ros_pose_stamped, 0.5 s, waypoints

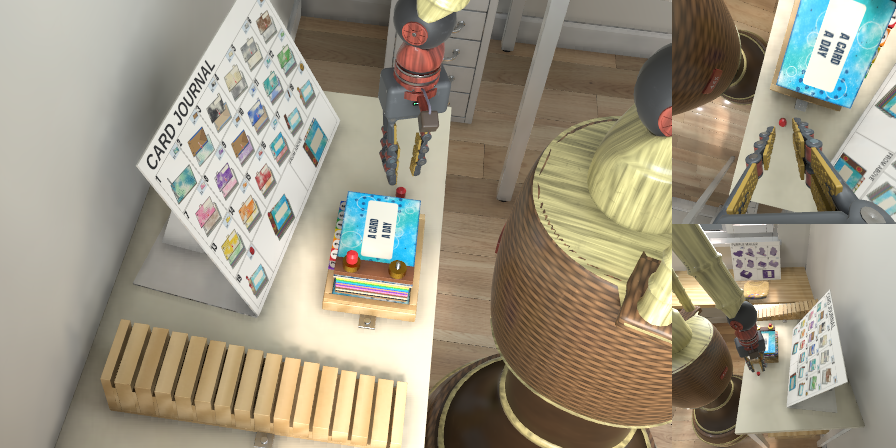R 375 23 871, 0 1 -100, 79 61 0, 28. Camera 99 953 1876, 24 -59 -77, -90 -43 5
pose: {position: {x: 0.3749, y: 0.0229, z: 0.8708}, orientation: {x: -0.442, y: -0.897, z: -0.002, w: 0.003}}
gripper: {position: 0.0276}

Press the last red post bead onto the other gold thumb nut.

pose: {position: {x: 0.3740, y: 0.0219, z: 0.8661}, orientation: {x: -0.441, y: -0.897, z: -0.001, w: 0.000}}
